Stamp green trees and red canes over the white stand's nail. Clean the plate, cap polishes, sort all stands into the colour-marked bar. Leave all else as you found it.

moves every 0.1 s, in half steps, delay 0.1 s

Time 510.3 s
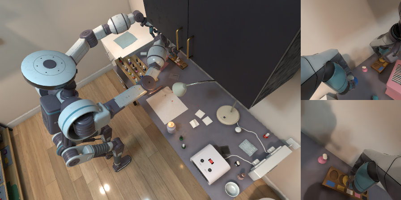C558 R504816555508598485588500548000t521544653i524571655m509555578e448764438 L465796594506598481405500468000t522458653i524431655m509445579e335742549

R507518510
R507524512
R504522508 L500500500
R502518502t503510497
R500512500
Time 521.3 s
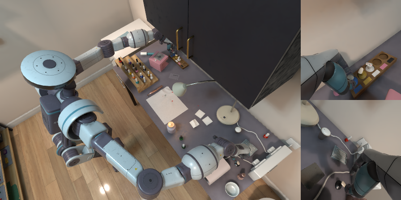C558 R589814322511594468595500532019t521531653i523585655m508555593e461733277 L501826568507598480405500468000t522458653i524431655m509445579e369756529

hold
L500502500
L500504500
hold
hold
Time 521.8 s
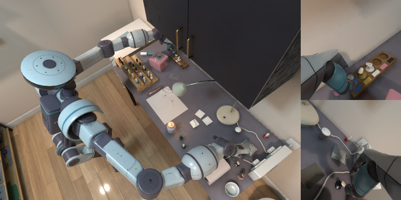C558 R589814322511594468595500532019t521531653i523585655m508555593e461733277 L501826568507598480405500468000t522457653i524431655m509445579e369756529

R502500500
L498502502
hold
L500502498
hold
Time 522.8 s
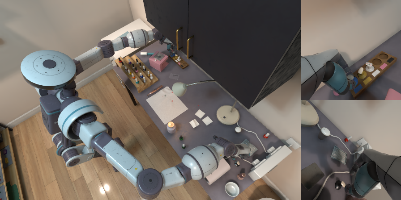C558 R589815322511594468595500532019t521531653i523585655m508555593e461733277 L501826569507598480405500468000t522457652i524431655m509445579e369756529

R494538494t500502500i500499500
R498532492t500502500i500498500
R502528492t500503499i500496499m500500499 L502500502
R504526492t501506499i501493499m500500497 Lt502491498i502509497
R504526492t500499500i500499500m500499500 L500502500t501497499i501503499
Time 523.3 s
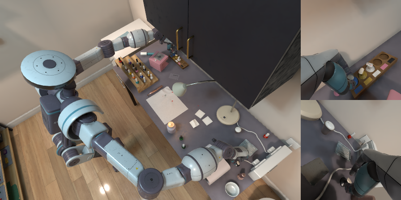C558 R588824320511594468595500532012t522535653i523581654m508555592e462735277 L501825569507598480405500468000t522458653i524431655m509445579e369755529

R502524492t500502500i500497500m500499500 Lt500501500i500499500
R500514494t500498501i500502501m500500502 L500500498
R500504496i500501500 Lt500501500i499499500
Rt500499500
Lt500503500i499497500
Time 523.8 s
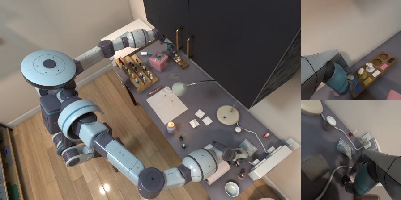C558 R589827319511594468595500532013t522534653i523581655m508554593e462736278 L501826569507598480405500468003t522460653i524428655m509445579e369756529

Lt500504500i499496500
Lt500503500m500500502
Lt500501500i500496499m500501506
Lm500501505
L498498500t500503501i500495500m500501509
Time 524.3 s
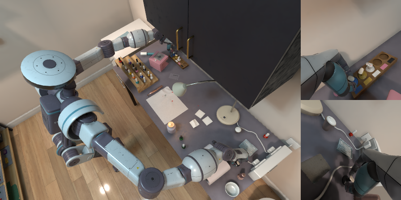C558 R589827319511594468595500532013t522534653i523581655m508554593e462736278 L501826569507598480405500468008t522463653i524423654m509446583e369756529

Rt500501500i500499500 Lt499502500i499496500m500499505
Rt500505500i500496500 L498500500m500499505
Lm500500503
Ri500496500 Lm500500503
Rt500504500i501496500 Lm500500502
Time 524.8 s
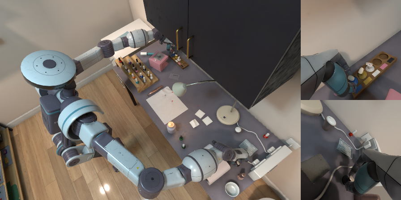C558 R589827319511594468595500532007t522539653i523577655m508554593e462736278 L501825569507598480405500468012t521465653i523419655m509446590e369756529

Ri500496500 Lm500500502
Rt499504500i500496500
Rt499504500i500496500
Rt500504500i501496500
Rt500499500i500499500
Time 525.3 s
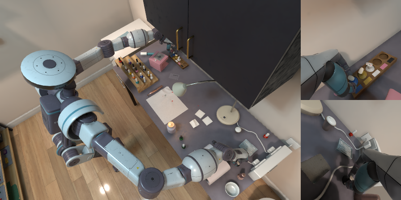C558 R589827319511594468595500532000t521543653i524572655m508554593e462736278 L501825569507598480405500468012t521465653i523419655m509446593e369756529

Rt501504499i501496499m500500499
Rt501508497i501491497m500499496
Rt501512496i502489496
Rt501510497m500500496
Rt501511497i502489496m500500496
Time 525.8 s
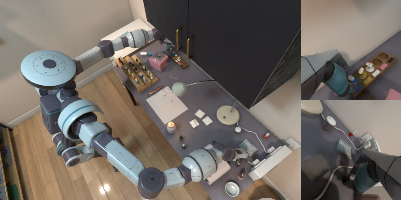C558 R589827319511594468595500532000t521545652i525570655m509554589e462736278 L501825569507598480405500468012t521465653i523419655m509446593e369756529

Rm500500496
Rm500500496
R500498500m500500496 L500496500
R500482500 L498482504
R500462502m500500496 L496464506t500501500i500499500
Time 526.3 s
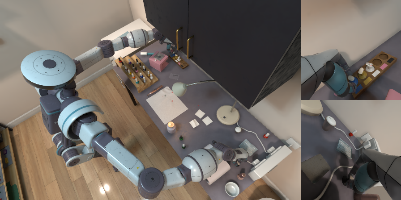C558 R589826319511594468595500532000t521545653i525570654m509554583e462736278 L501824569507598480405500468012t521465653i523419655m509446593e368755530

R496448506500498500500 L492454506500498500500
R491446515500496498500 L486456505500492500500
R478458537500488496500t502510497m500501498 L472468504500482500500
R464472562500482492500 L460482500500472498500i500499500
R453484583499476488500 L454488501502466498500e425476547
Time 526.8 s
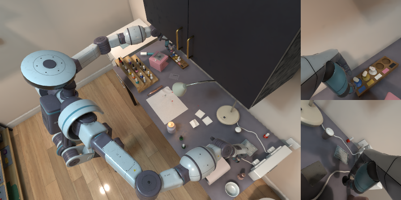C558 R585815326517593468592497539000t521545653i525570654m509555579e459731274 L495815570509598482410501456013t521466653i523418655m509446593e357750538

R448488593499474486500 L456488503502462498500
R446496599499476484500 L462484508500462498500
R446500599497480484500 L469488512500464500500t501501500
R450502601497484484500 L479490515500470500500
R450504603497488482500 L487492513500476500500
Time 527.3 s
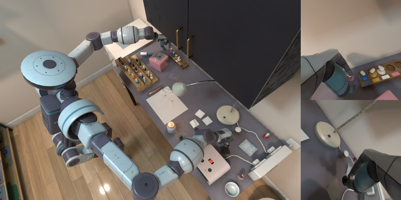C558 R573812349535589471582486556000t521545653i525570654m509555579e457729271 L487812572516598487427503432014t521466653i523418655m509446593e346746544

R450504603497490482500e521518523 L491494515500478500500
R452504603497490482500 L493494516500478500500
R453500609495490482500 L495492520500472500500
R451508611495492482500 L497494522500466502500t500501500i500499500e520490495
R456508605495494484500t503511497i501490497m500501500 L503500524500462502500e529490490
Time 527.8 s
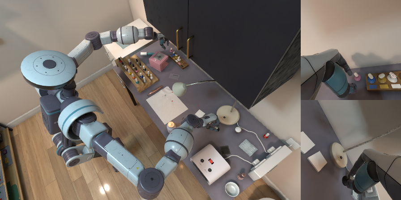C558 R561812377551581472574476563000t521545653i525570654m509555579e462735277 L485810577519598490445503417014t522466653i523418655m509446593e345745545

R458508605493494484500 L511504523500460502500e541494483
R458506605493494484500 L515510521500460502500
R458506607493496484500e536544570 L519516517500462500500
R458506607493496486500 L523524511500462500500
R461506609493496488500 L527528508498464502500
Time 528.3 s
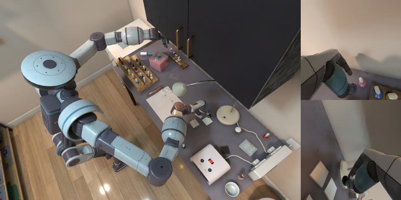C558 R551813405563571470567469568000t521545653i524571655m509556579e471747292 L488812583521598496477501403015t522467653i523417655m509446593e355745541

R462508606494496492500 L524526505498470502500
R464506606496496492500 L518520501500476502500
R464504606496494492500e524540591 L508510500
R463506608494494494500e522536595
R465502608494496494500e518534597
